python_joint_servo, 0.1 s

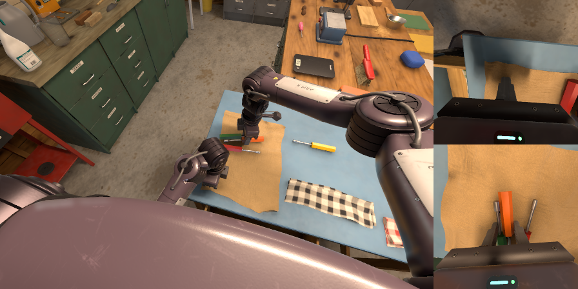R joints 83 0 -108 57 -71 4 40, 538 9 905, 0 0 -100, -95 -32 0, 34. L joints -16 -1 -18 119 -24 -106 -49, 334 87 893, 0 0 -100, 100 0 0, 0. Torso joints 822. Base. Camera 120 19 1518, 50 14 -86, 27 -96 0
right.servo_j([1.451, -0.003, -1.889, 0.990, -1.236, 0.068, 0.701])
right.gripper.move(0.034)
left.servo_j([-0.277, -0.024, -0.319, 2.085, -0.420, -1.846, -0.862])
left.gripper.move(0.000)
torso.move(0.822)
base.move(0.000, 0.000, 0.000)

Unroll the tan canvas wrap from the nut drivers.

right.servo_j([1.448, 0.017, -1.872, 1.007, -1.246, 0.053, 0.755])
right.gripper.move(0.030)
left.servo_j([-0.277, -0.018, -0.319, 2.075, -0.421, -1.837, -0.859])
